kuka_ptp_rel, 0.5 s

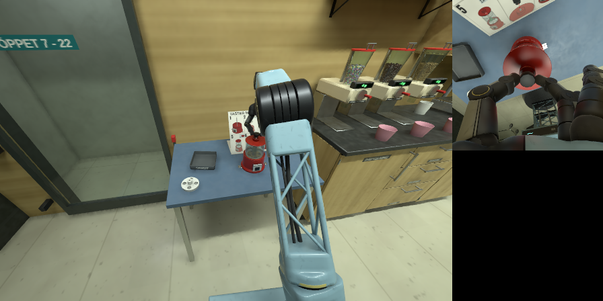R joints -9 35 -23 68 13 80 100, 826 -60 247, -1 0 -100, -38 -92 0, 27, tips 0 -27 175, 30 111 168, 0 24 177, -30 110 168. Torso joints 315. Base. Head -6 35. Camera 28 195 703, 81 -8 -58, -10 -100 0

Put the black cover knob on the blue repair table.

PTP_REL {A1 5.54, A2 -0.91, A3 9.59, A4 -0.10, A5 -5.50, A6 -0.54, A7 -43.87}
GRIP(12.4)
SET_index({index_x 0.0, index_y -8.7, index_z 4.4})
SET_ring({ring_x 0.0, ring_y -10.2, ring_z 5.7})
